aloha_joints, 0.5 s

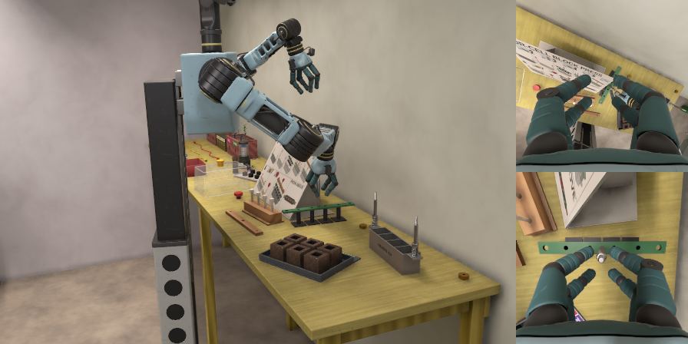R joints 50 2 -78 73 -121 72 -122, 407 123 126, -5 29 -96, 99 17 0, 20, tips 19 -18 131, 19 17 131, -19 17 131, -19 -18 131. L joints 79 75 -48 131 -89 107 1, 398 288 473, 32 5 -95, 59 -79 16, 29, tips 18 23 131, 19 -23 131, -19 -23 131, -19 23 131. Torso joints 904. Base. Camera 62 -1547 622, 7 97 -24, 100 -8 -4
[1.387, 1.303, -0.840, 2.285, -1.547, 1.874, 0.020, 0.26, 0.018, 0.023, 0.131, 0.019, -0.023, 0.131, -0.019, -0.023, 0.131, -0.019, 0.023, 0.131, 0.881, 0.029, -1.369, 1.282, -2.118, 1.265, -2.137, 0.18, 0.019, -0.018, 0.131, 0.019, 0.017, 0.131, -0.019, 0.017, 0.131, -0.019, -0.018, 0.131, 0.904, 0.000, 0.000, 0.000]

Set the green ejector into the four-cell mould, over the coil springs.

[1.388, 1.300, -0.841, 2.283, -1.548, 1.875, 0.021, 0.26, 0.018, 0.023, 0.131, 0.019, -0.023, 0.131, -0.019, -0.022, 0.131, -0.019, 0.023, 0.131, 0.873, 0.025, -1.374, 1.266, -2.124, 1.249, -2.145, 0.20, 0.019, -0.019, 0.132, 0.019, 0.019, 0.131, -0.019, 0.019, 0.131, -0.019, -0.020, 0.131, 0.904, 0.000, 0.000, 0.000]
